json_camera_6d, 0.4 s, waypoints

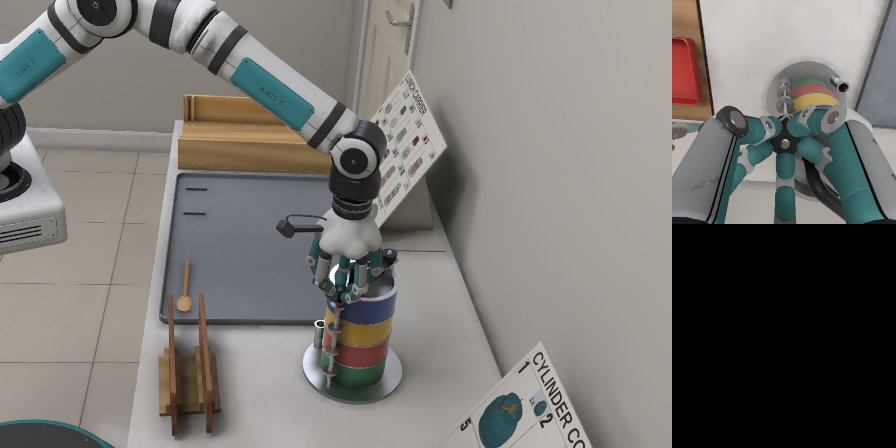R 7 105 1296, -10 84 53, 68 -33 65, 20, tips 0 -17 145, 18 -6 143, 13 14 143, -9 15 143, -17 -6 143. Base. Camera 997, 9 -84 -53
{"arm": {"position": [0.007, 0.105, 1.296], "rotation": [-0.724, -0.430, 0.539, 0.682, -0.328, 0.654], "gripper": 0.020, "thumb": [0.000, -0.017, 0.145], "index": [0.018, -0.006, 0.143], "middle": [0.013, 0.014, 0.143], "ring": [-0.009, 0.015, 0.143], "little": [-0.017, -0.006, 0.143]}, "base": [0.000, 0.000, 0.000]}

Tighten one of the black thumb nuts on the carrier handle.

{"arm": {"position": [0.008, 0.103, 1.297], "rotation": [-0.721, -0.432, 0.542, 0.685, -0.327, 0.650], "gripper": 0.005, "thumb": [0.000, 0.003, 0.132], "index": [-0.004, 0.003, 0.128], "middle": [-0.006, 0.000, 0.129], "ring": [0.000, -0.007, 0.127], "little": [0.004, -0.003, 0.131]}, "base": [0.000, 0.000, 0.000]}
